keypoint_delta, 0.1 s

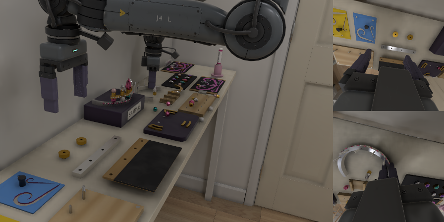R -29 407 1245, 0 100 0, -5 0 100, 8. L -197 256 647, 0 100 0, 33 0 94, 94. Base. Camera 1247, 3 38 92, 100 -8 0

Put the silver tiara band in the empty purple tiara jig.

R505485496501500509498500491 L500500500
